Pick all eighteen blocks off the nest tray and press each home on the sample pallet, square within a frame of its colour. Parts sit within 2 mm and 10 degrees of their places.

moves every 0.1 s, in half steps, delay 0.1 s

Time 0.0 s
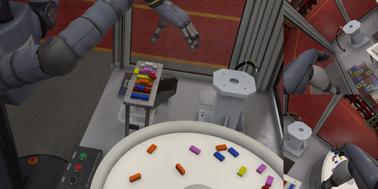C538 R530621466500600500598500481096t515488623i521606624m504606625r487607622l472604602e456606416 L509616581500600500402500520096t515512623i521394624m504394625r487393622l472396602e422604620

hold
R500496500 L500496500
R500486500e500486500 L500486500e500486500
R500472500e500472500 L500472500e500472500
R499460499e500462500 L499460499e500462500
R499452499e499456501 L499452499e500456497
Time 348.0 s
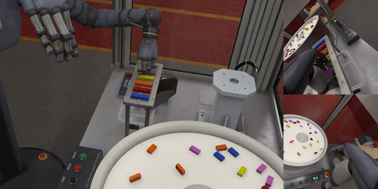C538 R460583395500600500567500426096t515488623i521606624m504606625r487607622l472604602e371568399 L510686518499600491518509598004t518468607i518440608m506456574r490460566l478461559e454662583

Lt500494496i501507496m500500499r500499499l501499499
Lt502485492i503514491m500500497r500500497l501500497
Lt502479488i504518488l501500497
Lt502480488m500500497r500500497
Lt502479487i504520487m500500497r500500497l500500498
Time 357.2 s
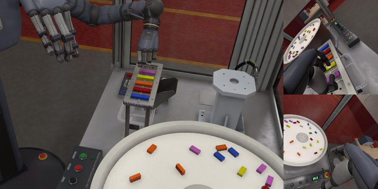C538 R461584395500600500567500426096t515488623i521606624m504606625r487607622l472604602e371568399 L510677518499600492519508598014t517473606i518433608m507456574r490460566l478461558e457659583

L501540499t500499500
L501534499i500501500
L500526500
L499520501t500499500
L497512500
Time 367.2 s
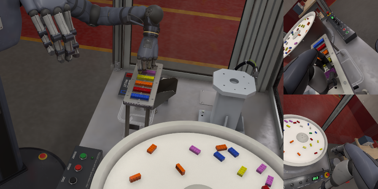C538 R461584395500600500567500426096t515488623i521606624m504606625r487607622l472604602e371568399 L511684518500600500519500598003t519466609i518442611m507455563r490457556l478458551e457659583

L504482496506500503500
L499492499500500500500
L493502502494498497500
L499492499499498499500
L504482496504500501500
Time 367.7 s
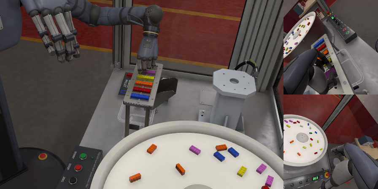C538 R461584395500600500567500426096t515488623i521606624m504606625r487607622l472604602e371568399 L511684518500600499518501598003t518466609i518442611m507455563r490457556l478458551e456659583

L499492499
L493502502496500496500
L499492499499500499500
L504482496503500503500
L499492499500500500500
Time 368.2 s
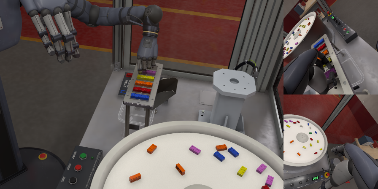C538 R461584395500600500567500426096t515488623i521606624m504606625r487607622l472604602e371568399 L511684518500600500518500598003t519467609i518442612m507455563r490457556l478458551e457659583

L493502502496500496500
L499492499499500499500
L504482496506500503500
L499492499501500501500
L493502502496498496500
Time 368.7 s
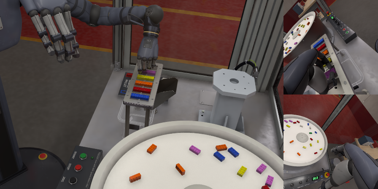C538 R461584395500600500567500426096t515488623i521606624m504606625r487607622l472604602e371568399 L511684518498600502519499598003t519467609i518442612m507455563r490457556l478458551e458658583

L499492499499498499500
L504482496504500501500
L499492499500500500500
L493502502494500497500
L499492499499500499500
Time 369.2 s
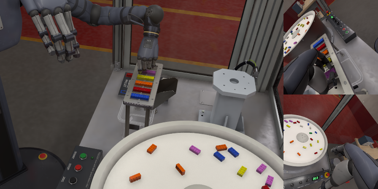C538 R461584395500600500567500426096t515488623i521606624m504606625r487607622l472604602e371568399 L511684518499600501518499598003t519466609i518442612m507455563r490457556l478458551e457659583

L504482496506500503500
L499492499501500501500
L493502502496500496500
L499492499499500499500
L504482496504500501500
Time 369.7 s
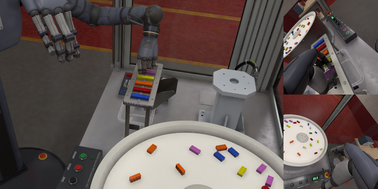C538 R461584395500600500567500426096t515488623i521606624m504606625r487607622l472604602e371568399 L511684518500600500518500598003t519466609i518442612m507455563r490457556l478458551e456659583

L499492499500500500500
L493502502496500496500
L499492499499500499500
L504482496504500501500
L499492499501500501500
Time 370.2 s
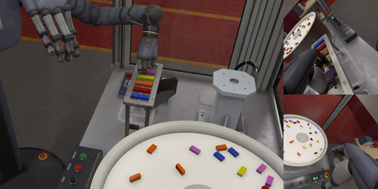C538 R461584395500600500567500426096t515488623i521606624m504606625r487607622l472604602e371568399 L511684518500600500519500598003t519467609i518442612m507455563r490457556l478458551e457659583

L493502502496498499500
L499492499499498499500
L504482496504500501500
L499492499500500500500
L493504502496500496500
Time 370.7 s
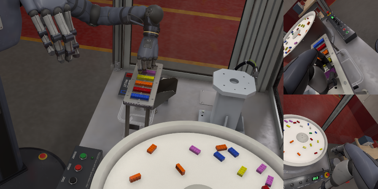C538 R461584395500600500567500426096t515488623i521606624m504606625r487607622l472604602e371568399 L511684518498600502518499598003t519467609i518442612m507455563r490457556l478458551e458658583

L499492499499500499500
L504482496506500503500
L499492499501500501500
L493502502496500496500
L499492499499500499500
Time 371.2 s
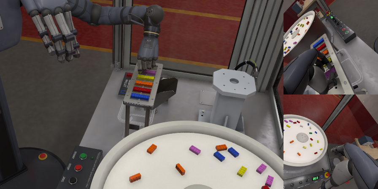C538 R461584395500600500567500426096t515488623i521606624m504606625r487607622l472604602e371568399 L511684518498600501519499598003t519466609i518442612m507455563r490457556l478458551e457658583

L504482496504500501500
L499492499500500500500
L493502502494498497500
L499492499499498499500
L504482496504500501500
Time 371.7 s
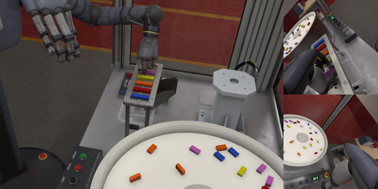C538 R461584395500600500567500426096t515488623i521606624m504606625r487607622l472604602e371568399 L511684518500600499518501598003t519466609i518442612m507455563r490457556l478458551e456659583

L499492499
L493504502497500497500
L499492499499500499500
L504482496503500503500
L499492499500500500500
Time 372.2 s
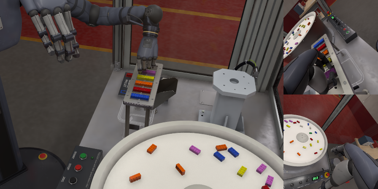C538 R461584395500600500567500426096t515488623i521606624m504606625r487607622l472604602e371568399 L511684518500600500518500598003t519467609i518442612m507455563r490457556l478458551e457659583

L493502502496500496500
L499492499499500499500
L504482496504500501500
L499492499500500500500
L493502502
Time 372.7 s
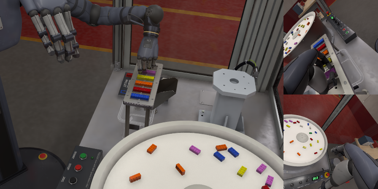C538 R461584395500600500567500426096t515488623i521606624m504606625r487607622l472604602e371568399 L511684518499600501519499598003t519467609i518442612m507455563r490457556l478458551e458658583

L499492499
L504482496504500501500
L499492499500500500500
L493504502496498496500
L499492499499498499500
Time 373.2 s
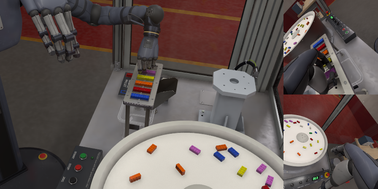C538 R461584395500600500567500426096t515488623i521606624m504606625r487607622l472604602e371568399 L511684518499600501519499598003t519466609i518442612m507455563r490457556l478458551e457658583

L504482496506500503500
L499492499501500501500
L493504502494500497500
L499492499499500499500
L504482496504500501500
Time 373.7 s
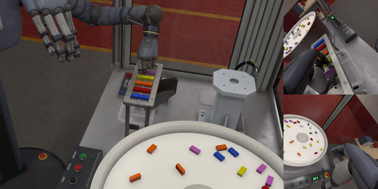C538 R461584395500600500567500426096t515488623i521606624m504606625r487607622l472604602e371568399 L511684518500600499518501598003t519466609i518442611m507455563r490457556l478458551e456659583

L499492499
L493504502496500496500
L499492499499500499500
L504482496503500503500t502478484i506522482l500500499
L499492499501500501500t502477483i506522481
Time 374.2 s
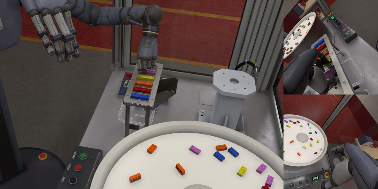C538 R461583395500600500567500426096t515488623i521606624m504606625r487607622l472604602e371568399 L511684518500600500518500598003t519466609i518442612m507455563r490457556l478458551e457659583

L493502502496498496500t502476482i506523480
L499492499499498499500
L504480496504500501500
L503484497
L501492499499500499500
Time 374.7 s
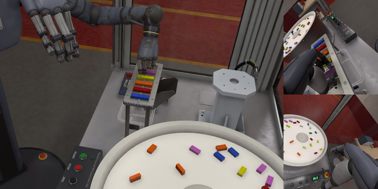C538 R461584395500600500567500426096t515488623i521606624m504606625r487607622l472604602e371568399 L511684518499600502518499598003t519467609i518442611m507455563r490457556l478458550e458658583

L500492500
hold
hold
hold
L494500500497500497500
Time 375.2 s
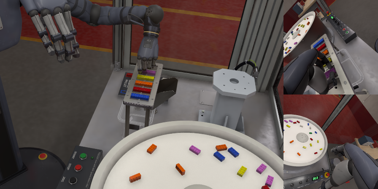C538 R461584395500600500567500426096t515488623i521606624m504606625r487607622l472604602e371568399 L511684518499600501519499598003t519466609i518442611m507455563r490457556l478458550e457658583

L493504502
L499492499501500501500
L504482496506500503500
L499492499500500500500
L493502502494498497500
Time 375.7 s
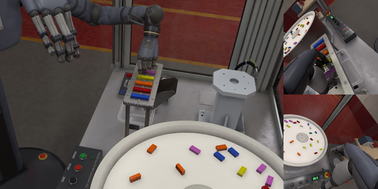C538 R461584395500600500567500426096t515488623i521606624m504606625r487607622l472604602e371568399 L511684518498600502519498598003t519467609i518442611m507455563r490457556l478458550e458658583

L497492500499498499500
L503482497506500503500
L499492499501500501500
L493502502496500496500
L497492500500500497500
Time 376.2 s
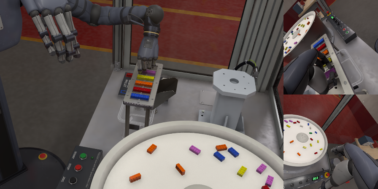C538 R461584395500600500567500426096t515488623i521606624m504606625r487607622l472604602e371568399 L511684518499600500518500598003t519467609i518442611m507455563r490457556l478458550e457658583

L503482497504500501500
L499492499500500500500
L493502502494500497500
L497492500499500499500
L504482496506500503500
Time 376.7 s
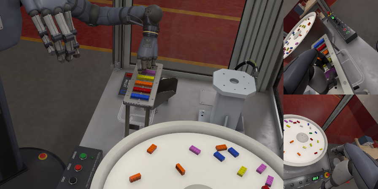C538 R461584395500600500567500426096t515488623i521606624m504606625r487607622l472604602e371568399 L511684518500600499518501598003t519466608i518442611m507455563r490457556l478458550e456659583

L499492499501500501500
L493502502494500497500
L497492500499500499500
L503482497504500501500
L499492499
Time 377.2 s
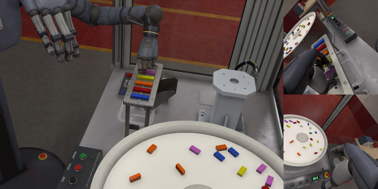C538 R461584395500600500567500426096t515488623i521606624m504606625r487607622l472604602e371568399 L511684518499600501519500598003t519467609i518442611m507455563r490457556l478458550e457659583

L493502502496498496500
L497492500499500499500
L503482497504500501500
L499492499501500501500
L493502502494500497500
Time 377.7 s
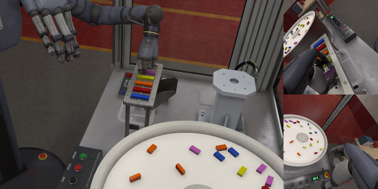C538 R461584395500600500567500426096t515488623i521606624m504606625r487607622l472604602e371568399 L511684518498600502518498598003t519467609i518442611m507455563r490457556l478458550e458658583

L497492500499500499500
L503482497504500501500
L499492499503500500500
L493502502496500496500
L497492500499500499500
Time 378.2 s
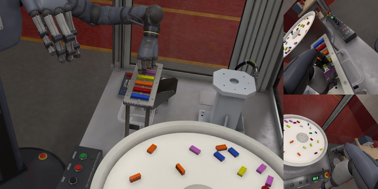C538 R461584395500600500567500426096t515488623i521606624m504606625r487607622l472604602e371568399 L511684518499600501518499598003t519467609i518442611m507455563r490457556l478458550e457658583

L503482497503500503500
L499492499501500501500
L493502502496498496500
L497492500499498499500
L503482497506500503500
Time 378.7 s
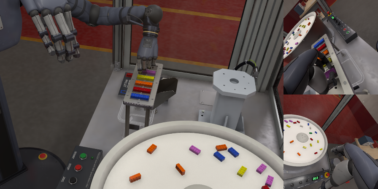C538 R461584395500600500567500426096t515488623i521606624m504606625r487607622l472604602e371568399 L511684518500600499518501598003t518467608i518442611m507455563r490457556l478458550e456659583

L499492499501502501500
L493502502496500496500
L497492500499500499500
L503482497504500501500
L499492499500500500500
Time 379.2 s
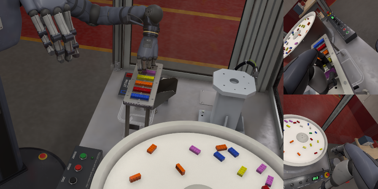C538 R461584395500600500567500426096t515488623i521606624m504606625r487607622l472604602e371568399 L511684518499600501519499598003t519467609i518442611m507455563r490457556l478458550e457659583

L493502502
L497492500
L503482497504500501500
L499492499501500501500
L493502502494500497500
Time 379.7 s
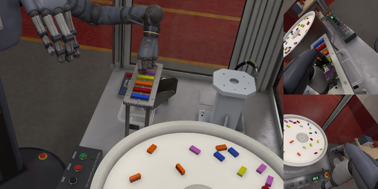C538 R461584395500600500567500426096t515488623i521606624m504606625r487607622l472604602e371568399 L511684518498600502519498598003t519467609i518442611m507455563r490457556l478458550e457658583

L497492500499500499500
L503482497504500501500
L499492499501500501500
L493502502496498496500
L497492500499500499500
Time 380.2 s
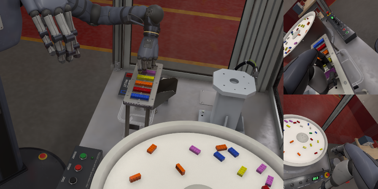C538 R461584395500600500567500426096t515488623i521606624m504606625r487607622l472604602e371568399 L511684518499600500518500598003t519467609i518442611m507455563r490457556l478458550e457658583

L503482497506500503500
L499492499501500501500
L493502502496500496500
L497492500499500499500
L503482497504500501500e515494492
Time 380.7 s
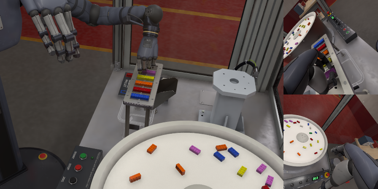C538 R461584395500600500567500426096t515488623i521606624m504606625r487607622l472604602e371568399 L511684518500600500518500598003t519467608i518442611m507455563r490457556l478458550e456659583

L499492499500500500500
L493502502494500497500
L497492500499500499500
L503482497506500503500
L499492499501500501500
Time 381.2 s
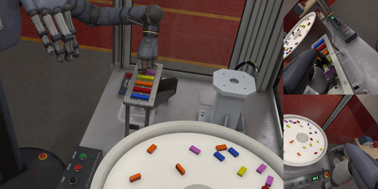C538 R461584395500600500567500426096t515488623i521606624m504606625r487607622l472604602e371568399 L511684518499600501519500598003t519467609i518442611m507455563r490457556l478458550e457659583

L493502502496500496500
L497492500499500499500
L503482497506500503500
L499492499501500501500
L493502502496498496500
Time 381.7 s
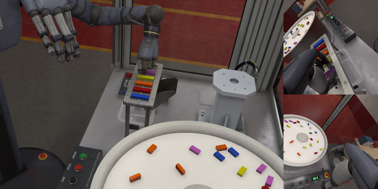C538 R461584395500600500567500426096t515488623i521606624m504606625r487607622l472604602e371568399 L511684518498600502519498598003t519467609i518442611m507455563r490457556l478458550e458658582

L497492500497498497500
L503482497503500503500
L499492499501500501500
L493502502496500496500
L497492500499500499500
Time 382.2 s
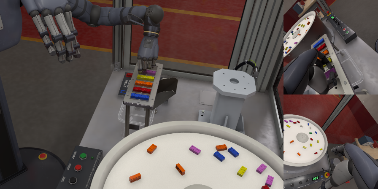C538 R461584395500600500567500426096t515488623i521606624m504606625r487607622l472604602e371568399 L511684518499600500518500598003t519467609i518442611m507455563r490457556l478458550e457659583

L503482497506500503500
L499492499501500501500
L493502502496500496500
L497492500499500499500
L504482496506500503500
